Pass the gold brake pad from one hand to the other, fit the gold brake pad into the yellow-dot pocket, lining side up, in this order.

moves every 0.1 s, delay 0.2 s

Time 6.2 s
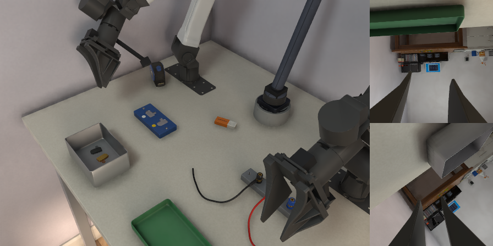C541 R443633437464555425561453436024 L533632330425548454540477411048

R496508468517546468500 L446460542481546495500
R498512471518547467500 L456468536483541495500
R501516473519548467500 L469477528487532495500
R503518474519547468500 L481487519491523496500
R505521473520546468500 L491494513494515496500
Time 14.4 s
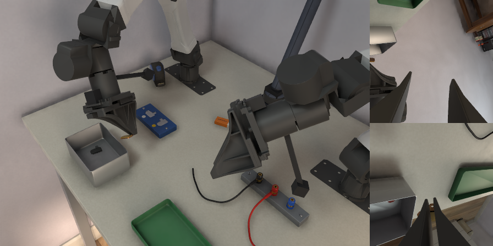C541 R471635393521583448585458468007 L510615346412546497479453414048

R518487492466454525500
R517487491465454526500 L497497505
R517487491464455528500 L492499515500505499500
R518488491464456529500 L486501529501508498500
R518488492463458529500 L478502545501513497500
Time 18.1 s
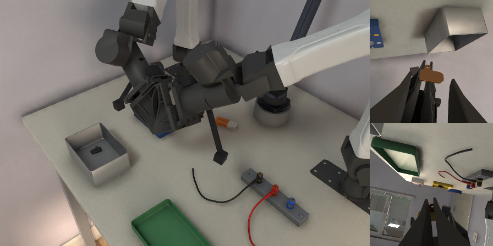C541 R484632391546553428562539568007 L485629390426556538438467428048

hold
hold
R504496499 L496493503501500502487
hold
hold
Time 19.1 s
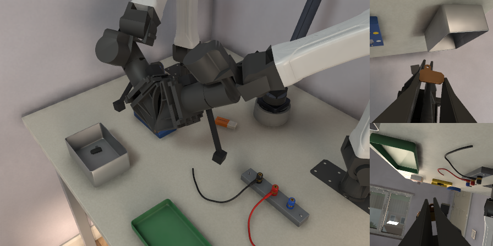C541 R484632391547551428561540568007 L484629390426555539438467429029

R504496499498498500513
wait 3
R497495504497498500500
R484492513
R468488521496501502500 L496497510501501499500
R452482529495507503500 L495503522502501494500
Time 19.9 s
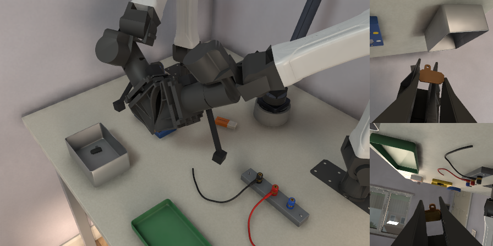C541 R484631391547551428561540568020 L484629390426555539438467429029

R441473529493512505500 L494509538502502489500
R434464527492517508500 L492514554503503485500
R431459524491520509500 L493520563503504482500
R431458522491521509500 L495525565503503480500
R430463523492522508500 L495529566504503479500
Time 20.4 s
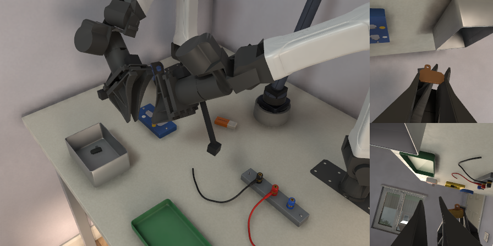C541 R466629401536551422569543559020 L482629398430558542434471431029

R429471522493523506500 L495532566504503479500
R427473521494523506500 L496534560504503480500
R425471521494524507500 L499531551503502482500
R428470519494523507500 L502526537502501485500
R436473516494520506500 L505518524
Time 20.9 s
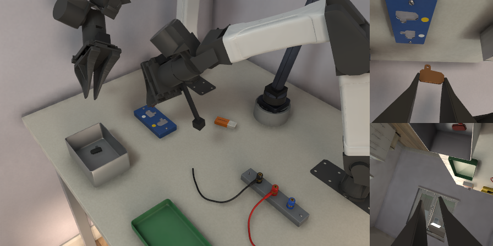C541 R441620410510546412578551536020 L477636423446568550425487435029

R450479512495516505500 L505511513501500492500
R465485508497511503500
R477489504 L502504505
L501504505
hold
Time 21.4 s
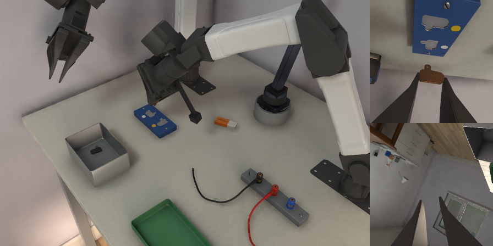C541 R422612417488541409580558515020 L477642432454573551423496436029

hold
hold
R491498501 L504511500500501496500
L507518496499502494500
L510524494499502492500
L513529493498503491500
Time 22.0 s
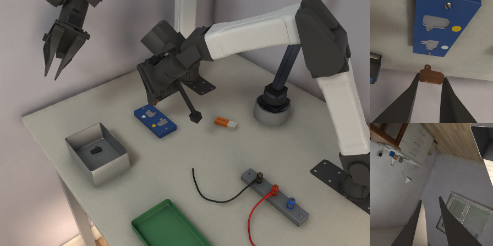C541 R420610417486540409580558513020 L478642432454573551423497436029

L514533491498503490500
L515535489498502489500
L514534489498502489500
L513530491
L511524493
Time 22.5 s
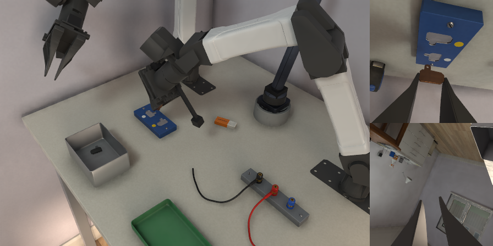C541 R420610417486540409580558513020 L480647431459576551422501437029

L510519495499502494500
L507516496
hold
hold
L498509496498501500500
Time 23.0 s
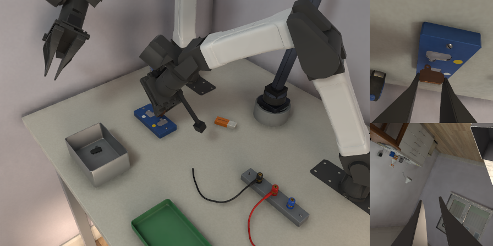C541 R420610417486540409580558513020 L482650430463577551422504438029

L493505495497500503500
L492507495
L492511495497500502500
L494514496497500501500
L496517496
L497518496497500498500
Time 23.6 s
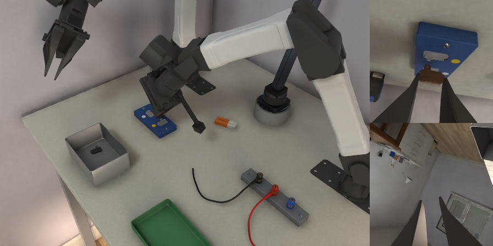C541 R420610417486540409580558513020 L481650429462577551421501438029

L499517496
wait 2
L501504495498498498500
L503499494499497498500
L504503495499497497500
L505510496499497495500
L505513496498498495500
L506515495498498494500
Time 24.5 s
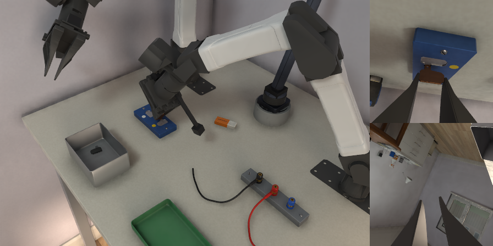C541 R420610417486540409580558513020 L481652429462578550422502438029

L508518494497498493500
L509520493497498492500
L510521493
hold
R492498500
hold
L510520493496498492496
L511520491496497492509
L512520489495497491500
L512521488494498491500
L513521488493500492509
L513522488493500492509
L511522489494501493509
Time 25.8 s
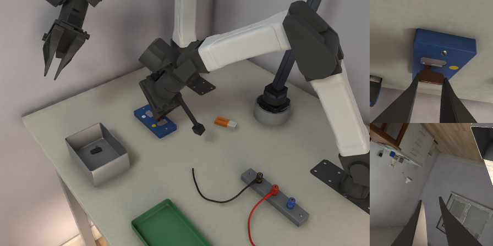C541 R420610417486540409580558513020 L481653429463579549422502437029

L509523491495501493500
L508523492
L508523493496500494500
L507521493496500494500
hold
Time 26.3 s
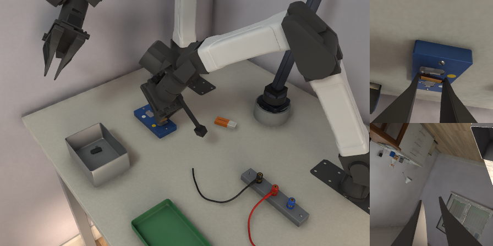C541 R420610417486540409580558513020 L483655427465581546422502438030

hold
L501514499500499497506
L496511503503498498500
L493510506504498500500
L491509507505498501500
R492498500 L491508508505499501500
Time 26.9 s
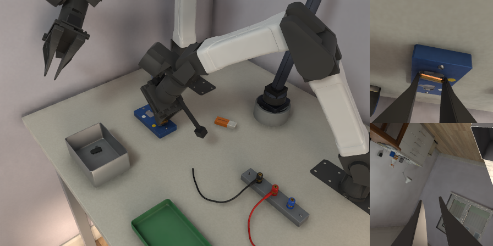C541 R420610417486540409580558513020 L483656427466582546422503438029

L489507509505500502500
hold
L490508508
hold
hold
L496511504501500500500
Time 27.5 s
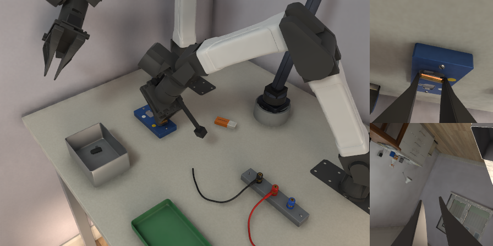C541 R420610417486540409580558513020 L482656428465581548422504437029

L500513500499500498500
L502513500499500497500
L501513499499500497510
L501513499499500497506
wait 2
L501510500500500498500
L500494502502500501500
L498478504504500503500
L498474504504500504500
hold
L499476503
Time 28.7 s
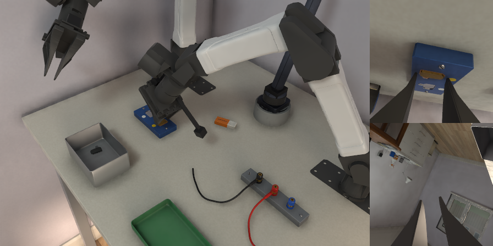C541 R420610417486540409580558513020 L482655428465581548422504437035

hold
L500484502502499502500
hold
hold
L500488501502499501481
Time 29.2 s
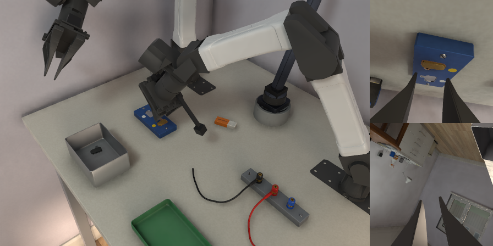C541 R420610417486540409580558513020 L482652428464579549422503437035

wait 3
L501490501501500501500
L503503499499501498500
L505516497497501495500
L507522495496501494500
L508525495496501493500
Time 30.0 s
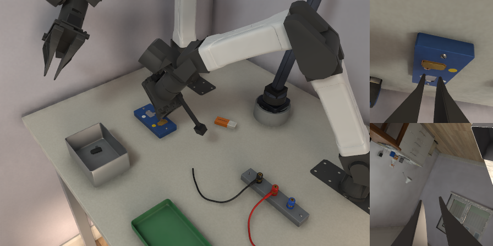C541 R420610417486540409580558513020 L482653428464580549422504437016

L511529493495501492500
L515531491494501490500
L525541486491500486500
L534552481489500481500
L536554480488500480500
hold
L536553480
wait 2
L521533487493500488500
L508512492497500495500
L502487495500501500500
L500463495502501503529
L508450488504501504500
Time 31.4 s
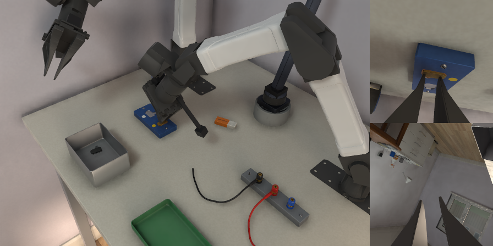C541 R420610417486540409580558513020 L483655427466581547422505437016

L516441479505501505500
L517439477506501507500
L519449477506501506500
L517469484
L515488491502502499500
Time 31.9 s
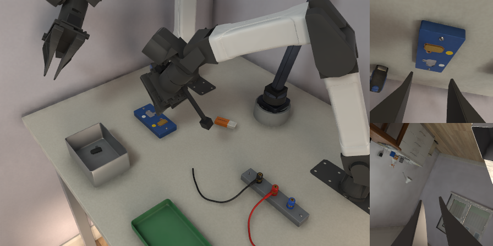C541 R420610417486540409580558513020 L485641423462577551423503437045

hold
hold
hold
hold
hold
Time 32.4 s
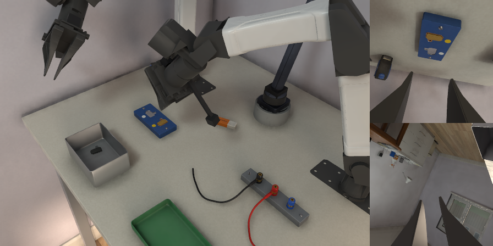C541 R420610417486540409580558513020 L488636420461576552422504437045

hold
hold
hold
hold
hold
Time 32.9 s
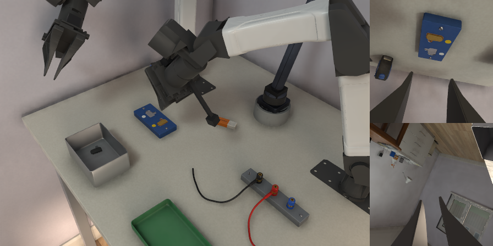C541 R420610417486540409580558513020 L488636420461576553422504437045

hold
hold
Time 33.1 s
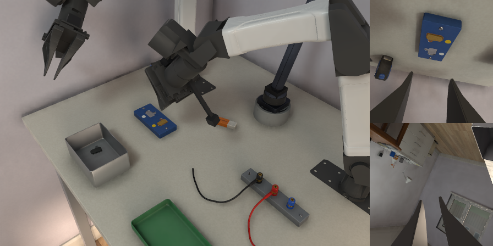C541 R420610417486540409580558513020 L488636420461576553422504437045

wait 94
L505497498
hold
hold
hold
hold
hold
hold
hold
hold
hold
hold
hold
hold
hold
hold
hold
hold
hold
hold
hold
hold
hold
hold
hold
hold
hold
hold
hold
hold
hold
hold
hold
hold
hold
hold
hold
hold
hold
hold
hold
hold
hold
hold
hold
hold
hold
hold
hold
done
